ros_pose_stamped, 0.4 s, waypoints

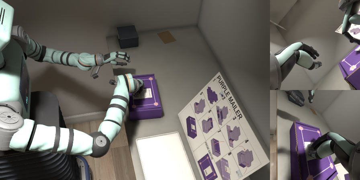R 542 64 934, -1 8 -100, 76 64 5, 14, tips 13 26 104, 18 52 105, 4 53 105. L 521 217 999, 86 -8 -50, -49 10 -87, 17, tips 12 -24 104, 20 -54 106, 5 -54 105. Base. Camera 360 -796 1956, 13 65 -75, 98 -20 0
right_pose: {position: {x: 0.5417, y: 0.0645, z: 0.9344}, orientation: {x: -0.421, y: -0.906, z: -0.036, w: 0.021}}
right_gripper: {position: 0.0141}
right_thumb: {thumb_x: 0.0126, thumb_y: 0.0260, thumb_z: 0.1043}
right_index: {index_x: 0.0177, index_y: 0.0523, index_z: 0.1051}
right_middle: {middle_x: 0.0035, middle_y: 0.0531, middle_z: 0.1052}
left_pose: {position: {x: 0.5210, y: 0.2168, z: 0.9990}, orientation: {x: -0.567, y: 0.655, z: -0.361, w: 0.347}}
left_gripper: {position: 0.0173}
left_thumb: {thumb_x: 0.0125, thumb_y: -0.0244, thumb_z: 0.1044}
left_index: {index_x: 0.0203, index_y: -0.0542, index_z: 0.1055}
left_middle: {middle_x: 0.0052, middle_y: -0.0544, middle_z: 0.1049}
base: {forward: 0.0000, left: 0.0000, turn_left: 0.000}

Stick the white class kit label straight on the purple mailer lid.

right_pose: {position: {x: 0.5418, y: 0.0654, z: 0.9388}, orientation: {x: -0.421, y: -0.906, z: -0.037, w: 0.022}}
right_gripper: {position: 0.0146}
right_thumb: {thumb_x: 0.0120, thumb_y: 0.0253, thumb_z: 0.1042}
right_index: {index_x: 0.0176, index_y: 0.0525, index_z: 0.1059}
right_middle: {middle_x: 0.0035, middle_y: 0.0535, middle_z: 0.1058}
left_pose: {position: {x: 0.5201, y: 0.2167, z: 0.9994}, orientation: {x: -0.567, y: 0.654, z: -0.361, w: 0.348}}
left_gripper: {position: 0.0174}
left_thumb: {thumb_x: 0.0124, thumb_y: -0.0248, thumb_z: 0.1043}
left_index: {index_x: 0.0204, index_y: -0.0543, index_z: 0.1055}
left_middle: {middle_x: 0.0053, middle_y: -0.0545, middle_z: 0.1049}
